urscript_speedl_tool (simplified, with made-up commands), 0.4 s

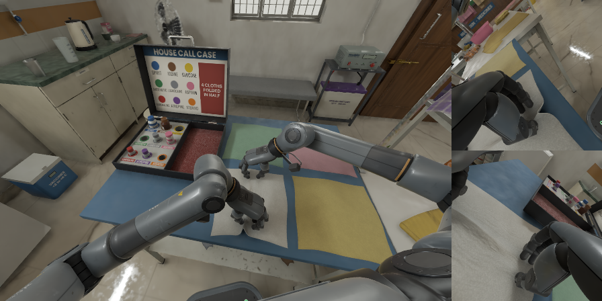R 100 506 367, 0 100 -1, -98 0 19, 22, tips 17 26 123, 25 63 124, 6 66 123, -13 40 61. L 65 505 194, 2 100 -1, -98 2 20, 22, tips 17 -29 122, 25 -67 125, 6 -67 123, -13 -40 59. Base. Head -11 46. Camera 522, 0 72 70, 100 0 0

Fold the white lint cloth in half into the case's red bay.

right: speedl(in_tool([0.000, 0.000, 0.000, 0.00, 0.00, 0.00]), a=5)
right: rq_move(212)
right: set_thumb([-0.002, -0.003, 0.001])
right: set_index([-0.001, -0.005, 0.000])
right: set_middle([0.000, -0.003, -0.001])
right: set_ring([0.000, 0.006, -0.005])
left: speedl(in_tool([0.000, 0.000, 0.000, 0.00, 0.00, 0.00]), a=5)
left: rq_move(211)
left: set_thumb([-0.001, 0.001, 0.002])
left: set_index([0.000, 0.002, -0.001])
left: set_middle([0.000, 0.006, 0.000])
left: set_ring([0.000, -0.007, -0.005])
set_base([0.000, 0.000, 0.000])
set_head([0.00, 0.00])
